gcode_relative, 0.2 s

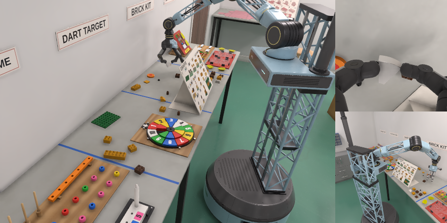R 616 -515 76, -5 8 -100, -99 -16 3, 31, tips 0 -30 158, 30 106 171, 0 25 160, -30 106 171. Base. Camera 675 1365 826, -3 -85 -53, -100 0 6

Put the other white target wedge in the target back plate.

G91 G1 X4.7 Y51.7 Z2.1 A0.2 B0.1 C8.8 S16.2
